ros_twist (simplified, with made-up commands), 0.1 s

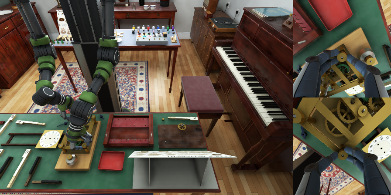R 391 -52 906, 1 0 -100, 74 -67 1, 15, tips 0 -17 145, 12 14 146, -12 16 146. L 582 68 907, 0 1 -100, 77 -63 -1, 17, tips 0 19 145, 12 -16 146, -12 -15 146. Base. Camera 981 401 1655, -71 0 -71, 1 100 -1

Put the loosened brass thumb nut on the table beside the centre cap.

right_twist: {linear: {x: -0.002, y: -0.002, z: -0.004}, angular: {x: 0.00, y: 0.02, z: -0.59}}
right_gripper: {position: 0.001}
right_thumb: {thumb_x: 0.000, thumb_y: -0.035, thumb_z: 0.010}
right_index: {index_x: 0.000, index_y: 0.025, index_z: 0.015}
right_middle: {middle_x: 0.000, middle_y: 0.026, middle_z: 0.012}
left_twist: {linear: {x: -0.004, y: -0.001, z: 0.004}, angular: {x: 0.01, y: -0.03, z: -2.04}}
left_gripper: {position: 0.022}
left_thumb: {thumb_x: 0.000, thumb_y: 0.010, thumb_z: 0.001}
left_index: {index_x: 0.000, index_y: 0.000, index_z: 0.000}
left_middle: {middle_x: 0.000, middle_y: -0.009, middle_z: 0.000}
cmd_vel: {linear: {x: 0.000, y: 0.000}, angular: {z: 0.00}}
